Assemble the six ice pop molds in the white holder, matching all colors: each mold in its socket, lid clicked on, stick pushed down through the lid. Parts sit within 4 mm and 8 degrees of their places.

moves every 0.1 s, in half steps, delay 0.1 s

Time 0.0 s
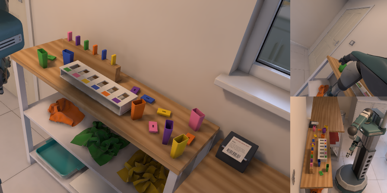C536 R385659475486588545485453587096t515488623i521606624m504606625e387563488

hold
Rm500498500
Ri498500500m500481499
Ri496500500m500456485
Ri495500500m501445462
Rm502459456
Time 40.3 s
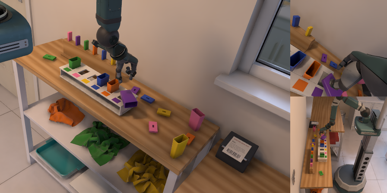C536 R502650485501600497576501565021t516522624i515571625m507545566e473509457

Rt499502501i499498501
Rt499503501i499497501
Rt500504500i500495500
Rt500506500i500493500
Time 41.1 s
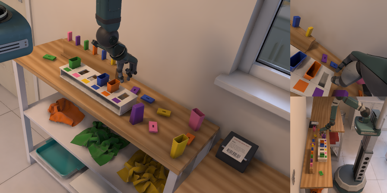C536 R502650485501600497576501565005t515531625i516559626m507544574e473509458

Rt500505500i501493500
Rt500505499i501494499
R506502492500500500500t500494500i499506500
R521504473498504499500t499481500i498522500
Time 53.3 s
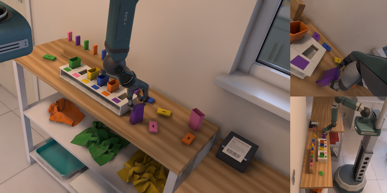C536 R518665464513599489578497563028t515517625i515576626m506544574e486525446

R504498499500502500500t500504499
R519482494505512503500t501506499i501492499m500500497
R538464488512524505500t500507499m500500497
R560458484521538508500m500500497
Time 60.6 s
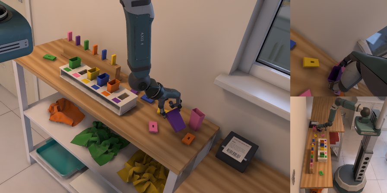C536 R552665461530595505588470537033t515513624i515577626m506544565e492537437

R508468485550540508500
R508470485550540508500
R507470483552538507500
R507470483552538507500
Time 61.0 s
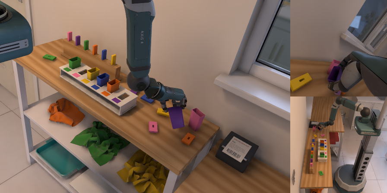C536 R554658459529590531595469499033t515513624i515577626m506544565e493534433

R507474483552536507500
R509488481552536505500
R510506478554536505500
R507528483554534505500
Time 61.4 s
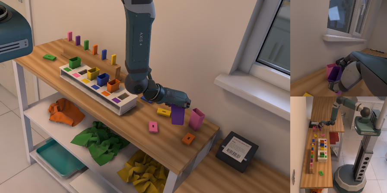C536 R556655456537575555591481464033t515513624i515577626m506544565e494536431

R503542491550530506500
R500544494541524504500t499506500i501493499
R500536494532516503500
R499522496517510501500
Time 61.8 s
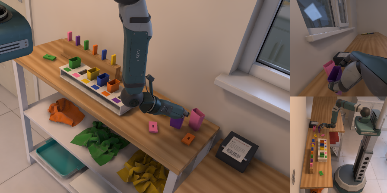C536 R556663455546556569583500445033t514512624i515576625m506544565e494548430

hold
hold
R499500498500500500500
hold
R502510501495498504500
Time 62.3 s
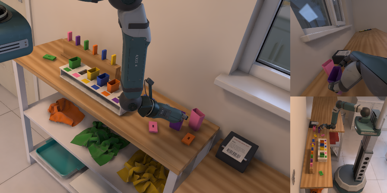C536 R556663455546556569583500444033t514512624i515576625m506544565e494550430

R504518505488494508500
R504512505473486514500
R506500505461478522500
R506494505453472525500
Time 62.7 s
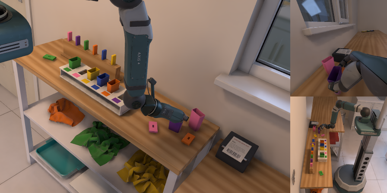C536 R557666455534571561588499452033t515512624i515576625m506544565e494545430

R506496505453468523500
R506496507453464518500
R506496507456460513500
R504498505457458509500
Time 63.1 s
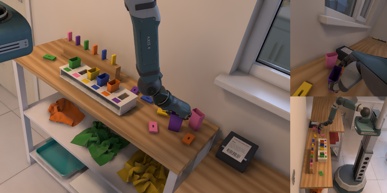C536 R557666456510591540597499477033t515512624i515576625m506544565e494537431

R504498507460456506500
R502498508461454503500
R502500508462452499500
R502500506463450496500
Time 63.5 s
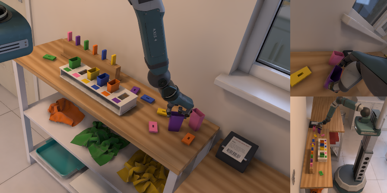C536 R557666456499599510599499514033t515512624i515576625m506544565e493535432

R500500506464450492500
R498500507467450489500
R496502507469452486500
R495502506468452485500
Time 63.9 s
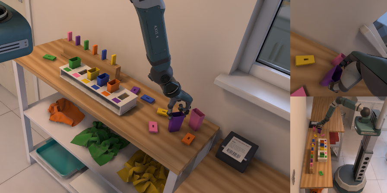C536 R557666456506599490590499544033t514512624i515576625m506544565e493535434

R493500504470456484500
R486480508483472491500
R474460516495488497500t501506500i500495500
R448454530501494502500
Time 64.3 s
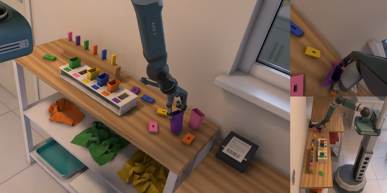C536 R555662458517596479578500563033t514512624i515576625m506544565e491530436

R421458543503492503500
R408462549504492505500
R405466552504492507500
R407470551504492507500
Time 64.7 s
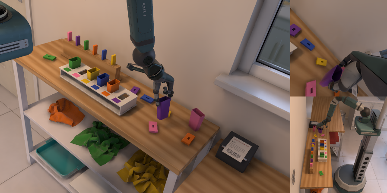C536 R537654467516597482574501567033t515513625i515577626m506544565e486518443

R405470554506492507500
R403472554504490507500
R403476554505490509500
R407486553504488507500
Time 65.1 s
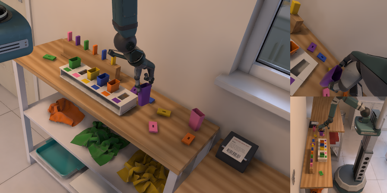C536 R517648478512598487569501572033t515513625i515577626m506544565e477509451

R416496548502486506500
R438508535501490504500
R459518525501494504500
R479516513
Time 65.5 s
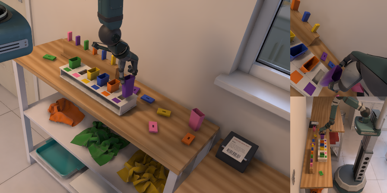C536 R503649485510599488564503577033t515513625i515577626m506544565e472509458

R493506506
hold
hold
R497502503502500499500
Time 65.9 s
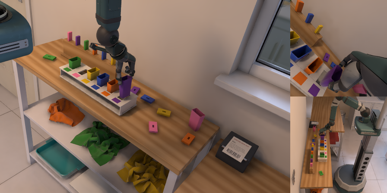C536 R503650486510599489563503577033t515513625i515577626m506544565e472510459

R495502506504502499500
R493502506504502501500
R493502506504502501500
R495508506
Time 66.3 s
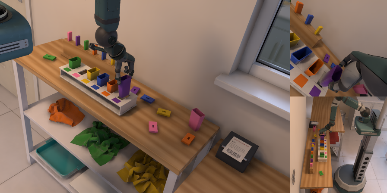C536 R501651487510599491564500577033t515513625i515577626m506544565e472510460

R499518502
R500532500500498500500
R501542498498496499500
R506540492498496494500
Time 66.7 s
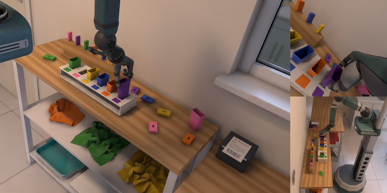C536 R501657487510599491563501577033t515513625i515577626m506544565e473516461

R507532488502498493500
R505522490
R503516495501500498500
R502510499
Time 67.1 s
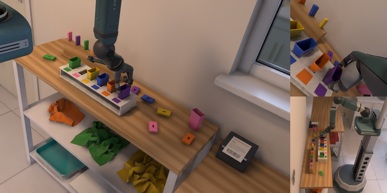C536 R503662486514599492563498578033t515513625i515577626m506544565e476522461

R500508500
hold
hold
hold
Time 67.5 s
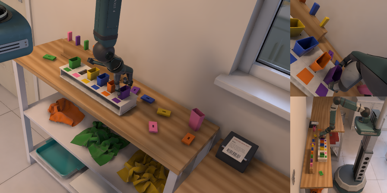C536 R502663486514599492563497578033t515513625i515577626m506544565e476523462

Rt500503500i501497500
R500502500t500499500i500499500
R500500500t500498500i500502500
R499494498t500496500i500504500
R503474497t500496500i500505500
R511456495500502500500t500505500i500496500m500500509
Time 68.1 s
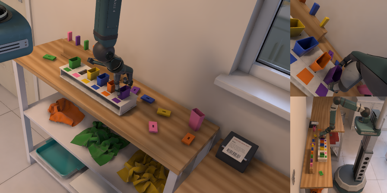C536 R502662486514599492563498578037t515510625i515580626m506544565e475521461

R540460482501510502500t500506500i500495500
R571476466501518502500
R590492458501522502500t500505500i500498500
R596498457501522502500
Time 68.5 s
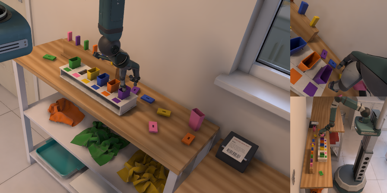C536 R515655480512599491571498570030t515515625i515576626m506544574e479516454

R593502455501520502500i500496499
R593502455501520502500t500502500i500499500
R594504457501520502500
R596502457502518501500i500501500
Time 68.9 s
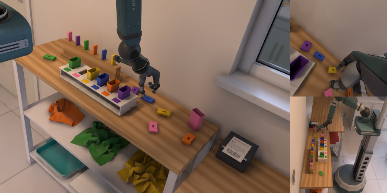C536 R532656473509599490580499560026t515518625i515574626m506544574e485520445

R598502458502518499500
R599502462501516502500
R603502467501514502500
R602504471502514499500
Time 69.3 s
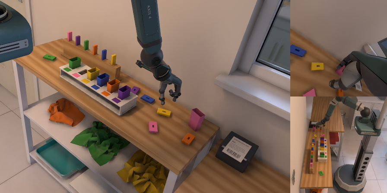C536 R552657465506599489586500550026t515518625i515574625m506544574e490526438

R600508478502512499500
R597510488500508500500
R580514501500504500500
R557516510
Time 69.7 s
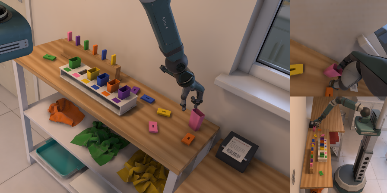C536 R573658462504599490590501544026t515518625i515575625m506544574e493539434

R530512510
R509504503
hold
hold
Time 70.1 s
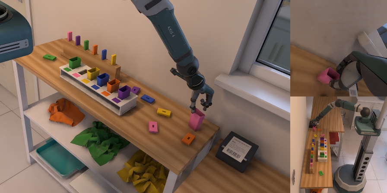C536 R578660463504599490590500543026t515518625i515575625m506544574e493544434

R500510500t500506500i500495500
R500518500
R500522500t500506500i500495500
R500518500t500505500i500494500
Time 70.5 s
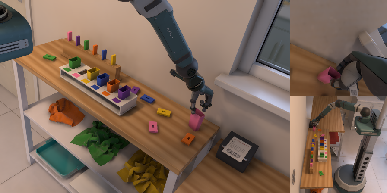C536 R578663463505599490590500543019t515523625i515571626m506544574e493547434

Rt500505500i500494500
Rt500506500i500497500
Rt500504499i500496499
Rt501506498i501493498m500500497
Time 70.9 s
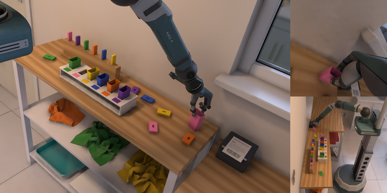C536 R578664463505599490590500543015t515526625i515568626m506544574e493548434

R500502500498498499500
R499504502492486494500t501508498i501492498m500500497
R497504505484476490500m500500497
R495504504477466486500
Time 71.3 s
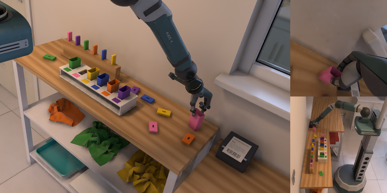C536 R578665463510598485586499551014t516527624i515567625m507544570e493548435

R495504504474460483500t500508499m500500497
R495506504472458477500
R492506502474460475500m500500497
R492506502476466476500
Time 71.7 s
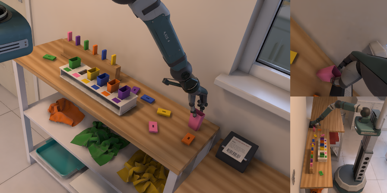C536 R578665463528592474570499571014t516527625i515567625m507544568e493547436

R494506502482476480500t500506499i501494499
R498504501490486488500t500502500i500498500m500500501
R498500501t500499500i500501500
Rt500497500i500503500
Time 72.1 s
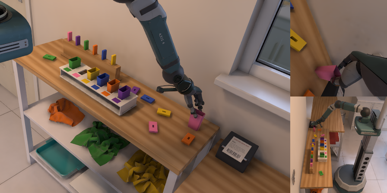C536 R578665463542585469559500581015t515526625i515568626m507544567e492547437

Rt500495500i500505500
Ri500504500
Ri500502500m500500503
Rm500500505
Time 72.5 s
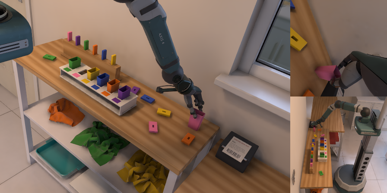C536 R578665464542585469559500581022t515522625i515572626m507544568e492547437

R500496500m500500505
R500482500504504501500m500500502
R501470498509510503500t500496500i500504500m499500502
R503472497521522506500t500485500i500515500
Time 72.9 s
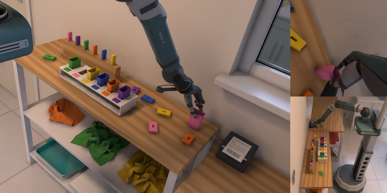C536 R578662464541587471561498579023t515521625i515573626m507544572e492544437

R503484495533536511500
R505492494539542513500t500489499m500500501
R505492494541542513500
R503494495541542511500
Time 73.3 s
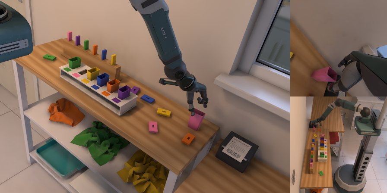C536 R578660463528594483579488560043t515507625i515587626m506544574e493541435

R503494495541542511500
R502496493541544513500
R502496493543544512500
R500500494543542510500
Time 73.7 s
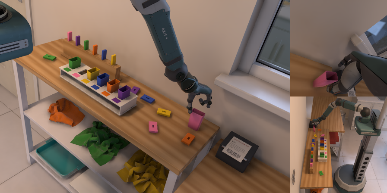C536 R578659463518598505594482528044t515506624i515587626m506544574e494541433

R500502494541542511500
R500506494541542511500
R500506494543542510500
R500508494541540511500
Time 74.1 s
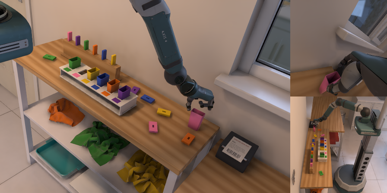C536 R578659463515594530599486494044t515506624i515587626m506544574e494542432

R498506494538538509500
R499506496531530507500
R499506496525524505500
R499504498514514504500
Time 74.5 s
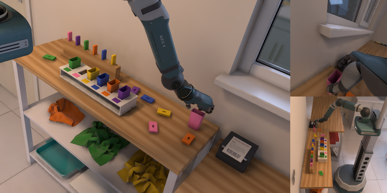C536 R578660463519585549594498467044t515506624i515587626m506544574e494544431

hold
R500500500500500500500
hold
R500502500t500506500i500497500
R500510500498498501500
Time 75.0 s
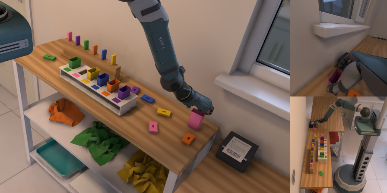C536 R578661462520583552593500463043t515507624i515587626m506544574e494544431

R500518500t500506500i500497500
R500520500t500504500i500496500
R500518500t500504500i500496500
Ri500496500
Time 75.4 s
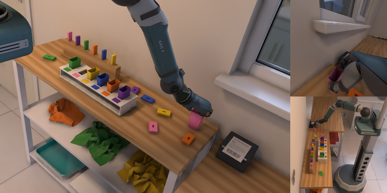C536 R578665462520584551593500464035t515513624i515582626m506544574e494548431

Rt500503500i500500499
R500500500t500502500i501497500
Rt500504500i501494500m500500497
R500500500496498501500
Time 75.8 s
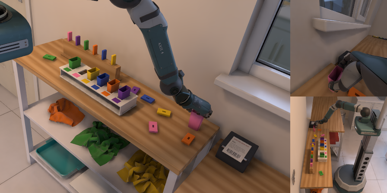C536 R578665462520584551593500464033t515514624i515581626m506544573e494548431

R501500502487488504500t500506500i500494500m500500497
R503502503475478507500i500494499m500500497
R504500505465468508500m500500497
R504500507461460508500m500500497
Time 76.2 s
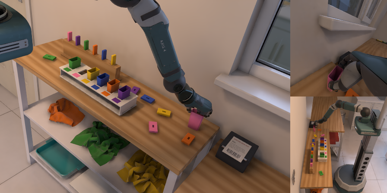C536 R578665463509591539598499478033t516514625i515580625m506544569e494548431

R504500507460456506500m500500497
R502500508461454503500
R502500506464454498500
R500502506465454496500
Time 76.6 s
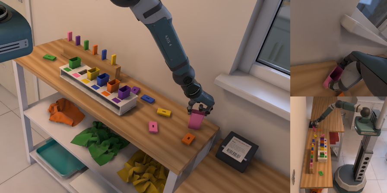C536 R578665463499599513599499511033t516514625i515580625m506544566e494548433

R500502506469458495500
R500502506477466494500
R499500502487482498500
R497494503496494499500
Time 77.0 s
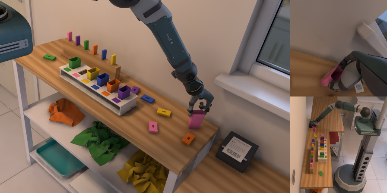C536 R578665463501600497594500534032t515515625i515580625m506544566e493549434

R486478508500498500500
R469460516500496500500
R442452528502494499500
R418454539502492499500
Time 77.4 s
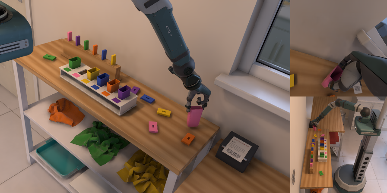C536 R572659466502600497593500537032t515514625i515580625m506544566e492538436

R406460547502490501500
R404464550502490501500
R402468550503490503500
R402468550503488503500
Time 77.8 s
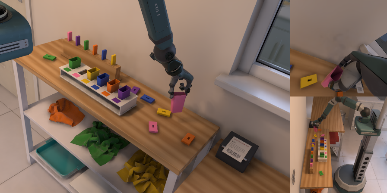C536 R549650477502600499590499544032t515514625i515580625m506544566e487522443

R402470550501488504500
R400472551502486501500
R400472551502486501500
R400474551503486503500
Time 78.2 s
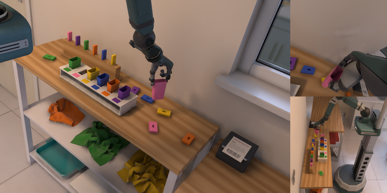C536 R531645486501600501586499552032t515514625i515580625m506544566e479511450

R401474553503486503500
R401476553503484503500
R400476551503484503500
R399478551503484503500
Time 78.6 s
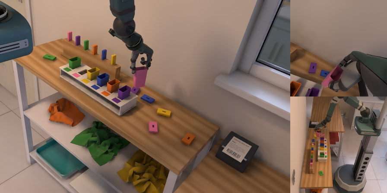C536 R511639496499600503579499561032t515514625i515580625m506544566e470503457

R399480551503482503500
R399482553503480503500t501507499m500500499
R399484553503480503500
R397488554503480503500
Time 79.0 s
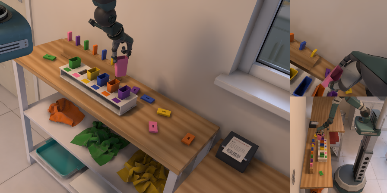C536 R488635507497600505569499572032t515515624i515580625m506544565e459498463

R397494552501478504500
R397500552501478504500
R397508552503478503500
R399520551503478503500
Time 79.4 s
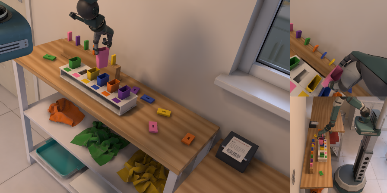C536 R469635516495600505558499581032t515515624i515580625m506544565e448498471

R411540545501480502500
R429558536501484502500
R454562522501490502500
R474552512
